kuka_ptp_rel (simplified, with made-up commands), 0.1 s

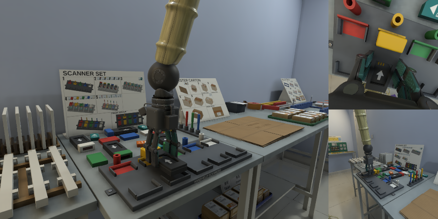R joints 139 -12 16 123 -8 -15 34, 572 -36 56, 0 0 -100, -11 -99 0, 57. Torso joints 634. Base. Camera 187 332 297, 71 -68 -19, -69 -72 2

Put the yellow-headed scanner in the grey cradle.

PTP_REL {A1 -0.38, A2 -0.19, A3 -0.10, A4 -0.09, A5 0.03, A6 0.33, A7 0.03}
GRIP(47.6)
